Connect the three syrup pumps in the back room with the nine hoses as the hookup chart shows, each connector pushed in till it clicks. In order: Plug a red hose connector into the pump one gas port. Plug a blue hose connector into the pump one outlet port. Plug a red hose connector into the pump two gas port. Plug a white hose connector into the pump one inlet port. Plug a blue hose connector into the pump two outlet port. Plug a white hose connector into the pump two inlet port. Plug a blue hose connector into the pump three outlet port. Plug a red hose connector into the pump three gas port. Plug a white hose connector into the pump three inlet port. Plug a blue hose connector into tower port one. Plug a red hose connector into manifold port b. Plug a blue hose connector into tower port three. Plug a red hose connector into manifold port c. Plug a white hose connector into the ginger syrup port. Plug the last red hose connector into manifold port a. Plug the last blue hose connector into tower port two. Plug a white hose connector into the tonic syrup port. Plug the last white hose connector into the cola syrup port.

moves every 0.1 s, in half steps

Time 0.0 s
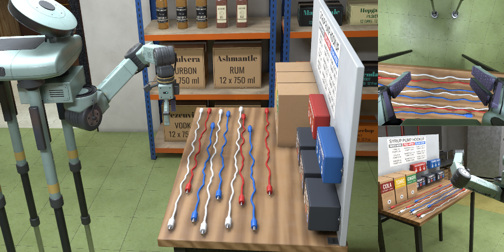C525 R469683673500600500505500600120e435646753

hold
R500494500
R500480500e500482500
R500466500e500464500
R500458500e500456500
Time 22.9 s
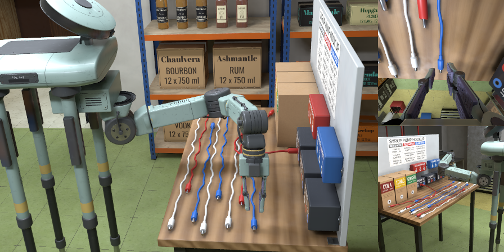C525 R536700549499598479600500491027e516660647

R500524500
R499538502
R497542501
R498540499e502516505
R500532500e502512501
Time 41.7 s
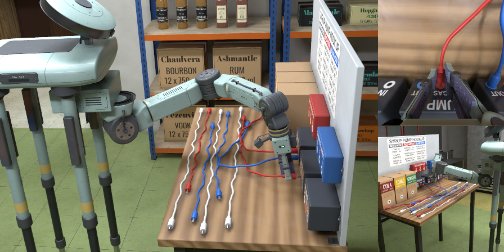C525 R568701592520598498511500599017e509651671

R507500499
R505500498
hold
R503500499
hold
hold
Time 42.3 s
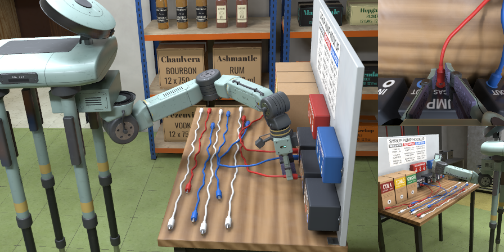C525 R569701592520598498511500599017e510651670

R510500498
R515500497
R520500497499500497500
R517502498498500495500
R522502498497500492500
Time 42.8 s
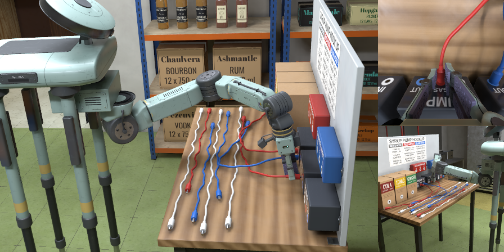C525 R571701592520598498511500599017e510652669

R524502497
R524502497
R520502497
hold
hold
R513500497
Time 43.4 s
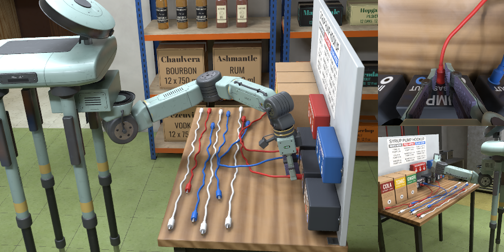C525 R572701592521598498512499599017e511652668

R503500499497498496500e497494505
R498500499498498499500e495490504
R496500500499500502500e499498502
hold
R496500500
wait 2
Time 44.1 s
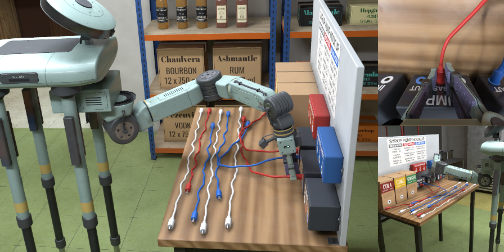C525 R572702592521598497511500599017e510651669

R498500499
R498500499502500501513
hold
R500500500
hold
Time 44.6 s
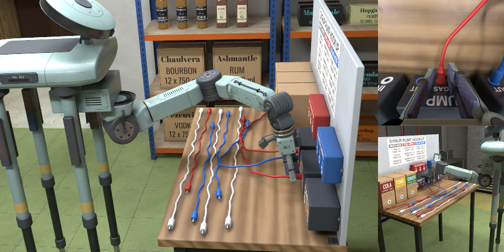C525 R572701592521598498511500599030e510651669

R500498500
R498486499
R494472499
R488454498500502500500
R479444496500508500497e491470500
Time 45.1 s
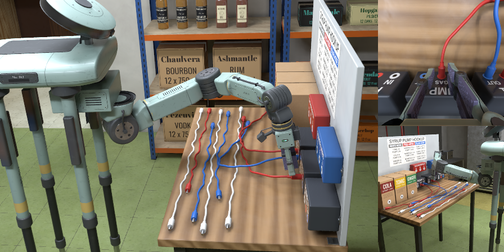C525 R570696592521598498512500599030e510649669

R472454488500518500500e490474502
R468472479499526502500
R466488474499532502500
R463496472500534500500
R461498471500536500500
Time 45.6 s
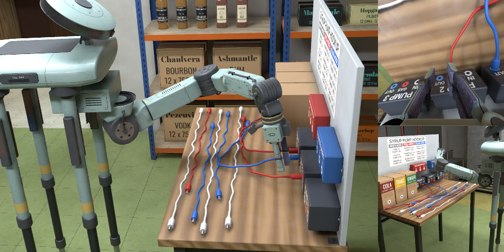C525 R560689585519598492539500592027e508646669

R460496468500538500500
R462498469500536500500e502500496
R462498469500536500500
R461496471499536502500
R461498471499536502500
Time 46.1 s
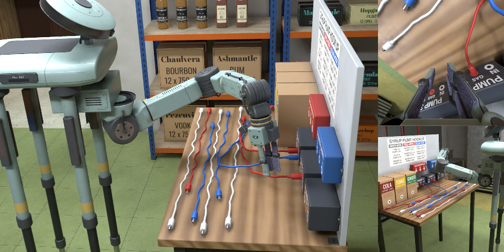C525 R550688577515598486568500574027e509647669

R462498469500536500500
R460496468500538500500e505502487
R461496471500538500500
R463498472500536500500
R462500469499536502500
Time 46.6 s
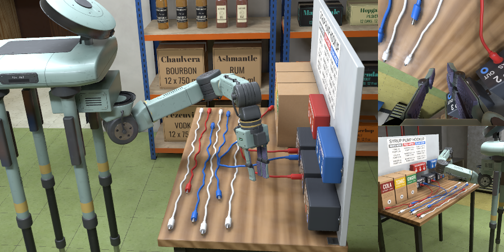C525 R539687569510598482589500546027e511649666

R460500468499536502500
R459502470500536500500
R457504469500536500500e507504479
R458508467500536500500e507506479
R458514467500536500500e508512475
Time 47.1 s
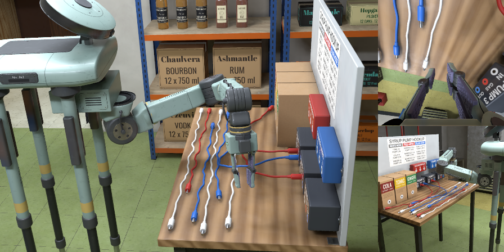C525 R528688560503598479599500513027e513652660

R455526465500538500500e510518472
R455536465500534500500
R459544470499526502500
R469546477499518502500
R481534485500510500500
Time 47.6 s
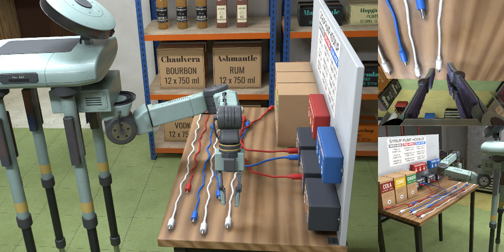C525 R518698553498598479599500490027e515658654

R488520492500506500500
R495510497
hold
hold
hold
R500510500
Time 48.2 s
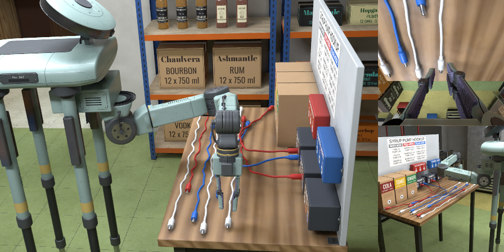C525 R517701552497598479599500487027e516660653

R500524500e500504504
R499536502
R499540502
R502538501
R502532501
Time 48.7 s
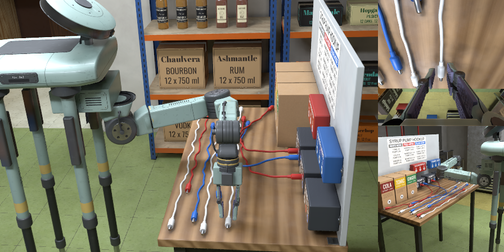C525 R517710552497598480599500487027e516664654

R500520500
R499512502
hold
hold
R500500500500502500473
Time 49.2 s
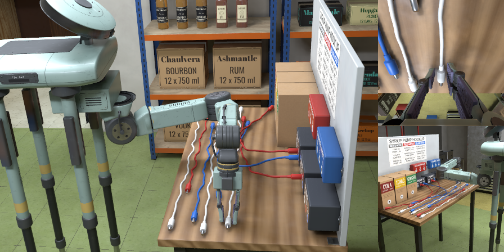C525 R517713553497598479599500487027e516666655

hold
R501500498500500500500
hold
hold
hold
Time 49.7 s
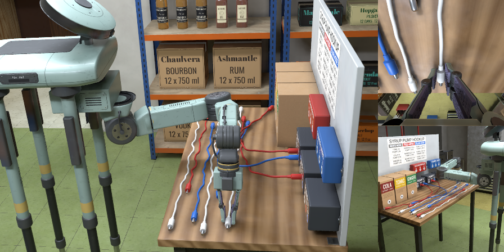C525 R517713552497598479599500486017e516666654

hold
hold
hold
hold
R500486500500494500500
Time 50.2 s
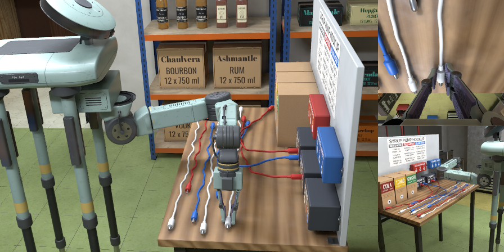C525 R517712552497598480599500487017e516666654

R503472499500488500500
R506454497500480500500e497466494
R511444497500472500500e494454495
R517442502500466500500e493458501
R520452508500462500500
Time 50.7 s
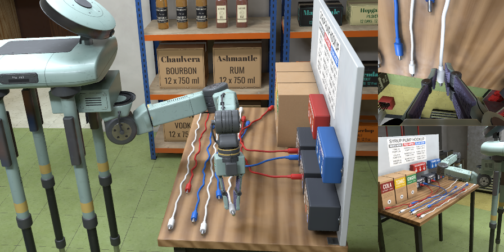C525 R520699552502598479599500512017e515657654

R523464512500462500500
R527470514500462500500
R530476516500462500500
R529484517500462500500
R530488520500462500500e492478512
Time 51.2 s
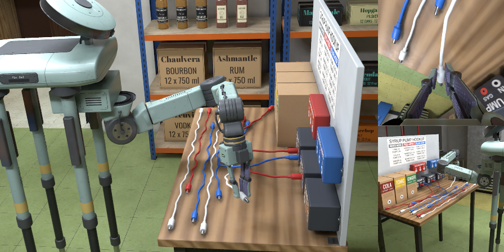C525 R527693557509598481589501546017e513652656

R532490521501464498500e492476512
R533492524501462498500e493482510
R533494524500462500500e494486508
R534494522500462500500e494486508
R534494522500464500500e495486506
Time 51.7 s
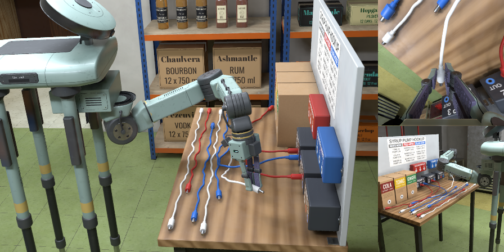C525 R536691563515598486567500574017e512647659

R532494525500462500500
R533494528500462500500
R534494531501462498500
R534496538500462500500
R535496550500464500500e490488524
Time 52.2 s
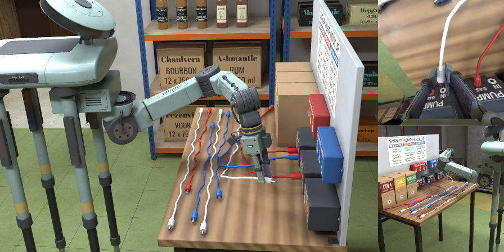C525 R545689572519598492537500593017e510644662

R537498564502464501500e487490534
R530498581502470501500e482496552
R525502596500480500500e476500569
R520504605500488500500e468502578
R516504608502492501500e466508579
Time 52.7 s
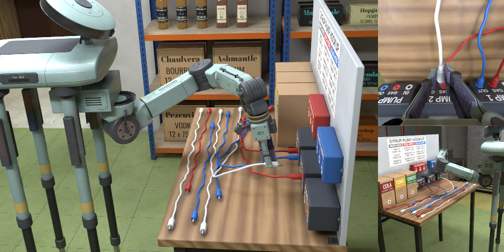C525 R553690596521598496517500599017e504643678

R516504608e463512576
R516506608502496501500e460512574
R517512606502496501500e461516567
R523516609500496500500e457518566
R525522603e463522555
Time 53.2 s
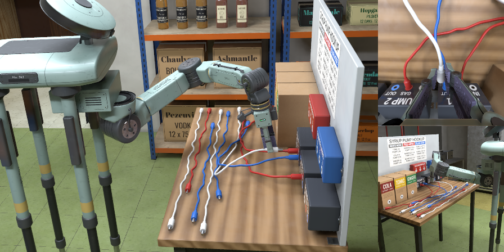C525 R558693625521598497513500599017e494648697

R529526601502498501500e466526548
R533532598e470528541
R536534591e476528533
R543528569e489520517
R544516541
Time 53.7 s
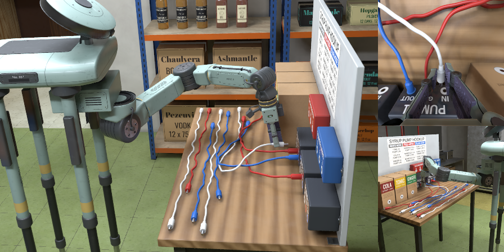C525 R568700648520598497512500599017e487655707

R537508519
R523502503
R511500497
R505498498
hold
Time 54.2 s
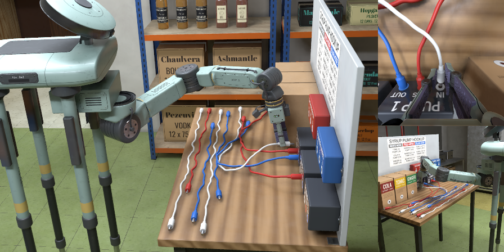C525 R573701649520598498512499599017e490656705

hold
R499500497
hold
hold
hold
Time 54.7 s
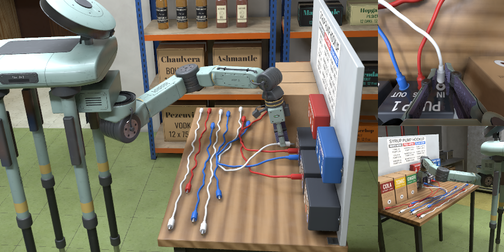C525 R573701649520598498512500599017e490656704

hold
hold
hold
hold
hold
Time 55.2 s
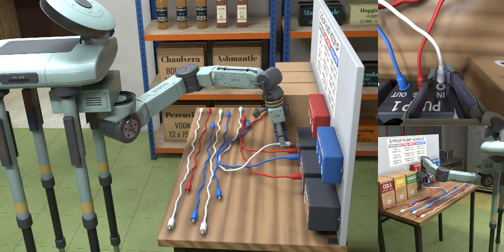C525 R573701649520598498512500599017e490656704

hold
R502502501498498499500
R503504499
R505504498
R508502497
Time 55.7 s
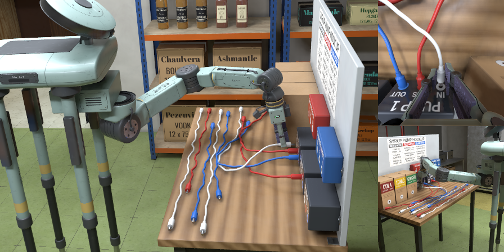C525 R574702649521598497511500599017e490656704

R507500499
R507500499
R507500499
R507500499
R507500499
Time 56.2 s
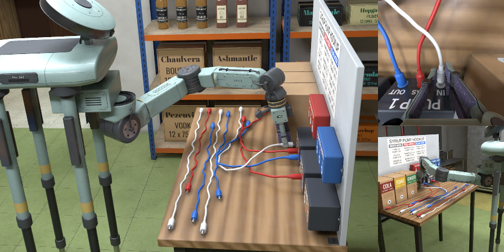C525 R575701648521598498511500599017e491656703

hold
hold
hold
R507500499
R514500498501500498500
R519500498500500496500
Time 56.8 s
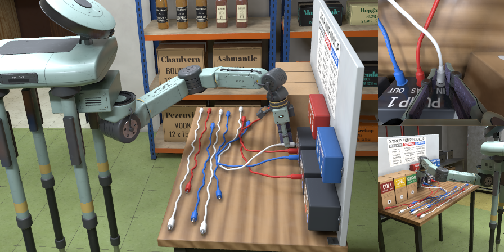C525 R577701648520598498511500599017e492657702

R519502498
R521502499499500493500
R523502499
R522502498499500493500
R519502498
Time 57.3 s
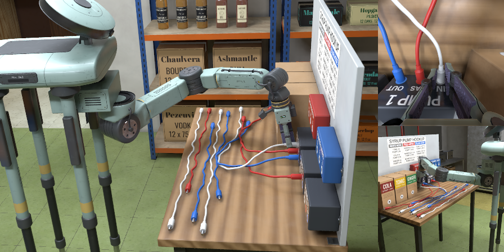C525 R579701648521598498511500599017e493657701

hold
hold
R512500499498500495500e496494503
R503500499499500497500
R497500501
R495500502500500500500
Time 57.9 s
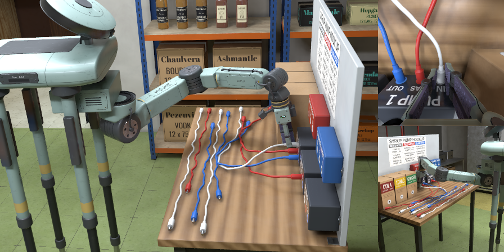C525 R579701648522598497511500599017e493656702

hold
hold
R497498501
R500498500501500503513
hold
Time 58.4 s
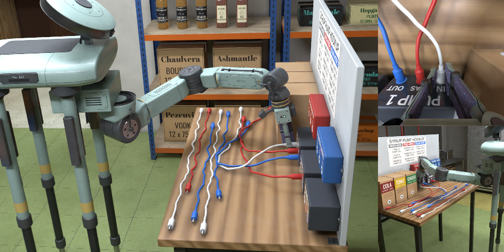C525 R579701648521598497511500599020e493656701

hold
hold
hold
R497488501
R493472501500500500497
